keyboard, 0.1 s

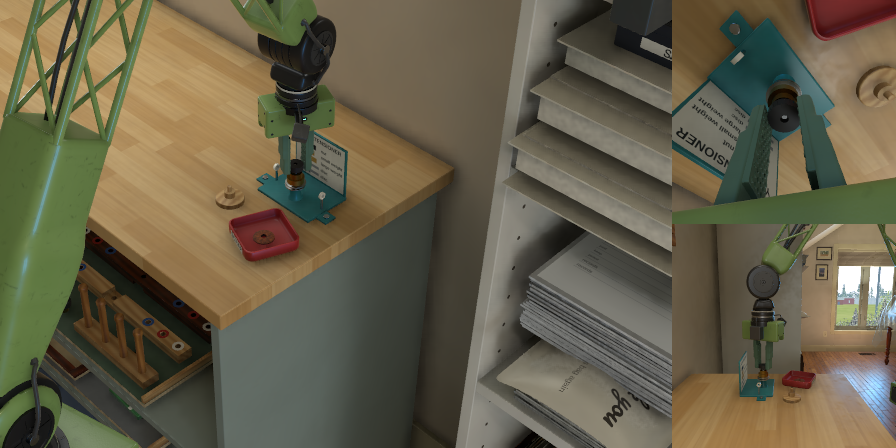R -34 1071 1448, 0 100 0, -94 0 -35, 24. Camera 1130, 2 63 77, 100 -3 0

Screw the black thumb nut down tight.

> a1 e1 x10
